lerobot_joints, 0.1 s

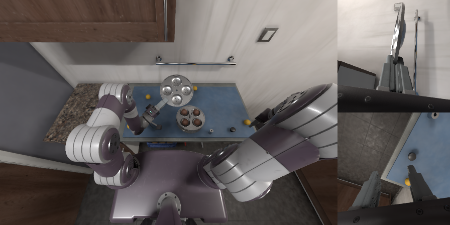R joints 54 -14 36 106 0 47 -1, 242 -440 1133, 5 -7 -100, 81 59 0, 50. L joints -3 15 66 105 -46 -109 68, 417 18 1139, 65 -71 27, 39 2 -92, 5. Torso joints 785. Base. Head 0 57. Camera 11 -1 1647, 54 0 -84, 0 -100 0
{"right_j1.pos": 54.2, "right_j2.pos": -13.6, "right_j3.pos": 36.2, "right_j4.pos": 105.7, "right_j5.pos": 0.1, "right_j6.pos": 46.6, "right_j7.pos": -0.5, "right_grip.pos": 53, "left_j1.pos": -3.2, "left_j2.pos": 14.7, "left_j3.pos": 66.1, "left_j4.pos": 104.6, "left_j5.pos": -45.7, "left_j6.pos": -109.3, "left_j7.pos": 68.3, "left_grip.pos": 5, "t1.pos": 785.3, "forward.pos": 0.0, "left.pos": 0.0, "turn_left.pos": 0.0, "pan.pos": 0.1, "tilt.pos": 57.4}

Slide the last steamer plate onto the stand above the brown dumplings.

{"right_j1.pos": 54.2, "right_j2.pos": -13.6, "right_j3.pos": 36.2, "right_j4.pos": 105.7, "right_j5.pos": 0.0, "right_j6.pos": 46.6, "right_j7.pos": -0.5, "right_grip.pos": 53, "left_j1.pos": -0.7, "left_j2.pos": 16.6, "left_j3.pos": 63.1, "left_j4.pos": 100.5, "left_j5.pos": -58.4, "left_j6.pos": -104.1, "left_j7.pos": 72.4, "left_grip.pos": 0, "t1.pos": 785.3, "forward.pos": 0.0, "left.pos": 0.0, "turn_left.pos": 0.0, "pan.pos": 0.3, "tilt.pos": 57.4}
